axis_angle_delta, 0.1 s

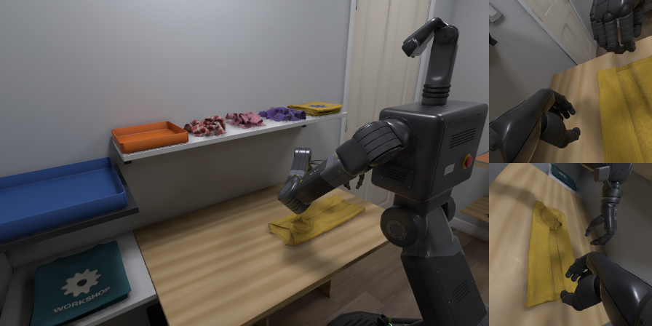R 354 -175 897, 0 0 -100, 51 86 0, 26, tips 15 26 125, 21 67 126, 4 68 125, -13 68 122, -28 70 109. L 493 -5 896, 7 4 -100, -54 84 0, 26, tips 15 -26 125, 21 -67 126, 4 -67 125, -13 -68 122, -27 -70 110. Base. Camera -410 877 1493, 81 -47 -35, -52 -85 -5

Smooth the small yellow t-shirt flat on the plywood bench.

right position: -1.2 -0.6 -0.7; rotation: 0.01 0.01 1.00 6.0; gripper: 2.6; thumb: 0.0 0.0 0.0; index: 0.0 0.0 0.0; middle: 0.0 0.0 0.0; ring: 0.0 0.0 0.0; little: 0.0 0.0 0.0
left position: -1.0 -4.7 -0.7; rotation: 0.01 -0.08 -1.00 5.5; gripper: 2.5; index: 0.0 0.0 0.0; middle: 0.0 0.0 0.0; ring: 0.0 0.0 0.0; little: 0.0 0.0 0.0
base: 0.0 0.0 0.0
